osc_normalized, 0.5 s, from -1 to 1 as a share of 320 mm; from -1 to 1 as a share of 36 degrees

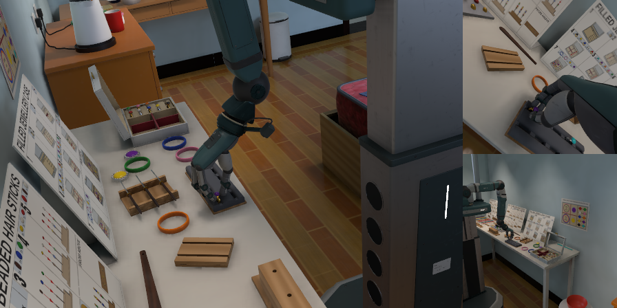R 29 435 38, 0 0 -100, -3 100 0, 9, tips 15 35 125, 24 59 125, 7 59 126. Base. Camera -871 620 615, 85 -22 -47, -32 -94 -14

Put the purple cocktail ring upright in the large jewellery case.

[-0.001, -0.001, 0.007, 0.000, 0.000, 0.000, 0.88, 0.000, 0.007, -0.003, 0.000, -0.003, 0.000, 0.000, -0.008, 0.000, 0.000, 0.000, 0.000]
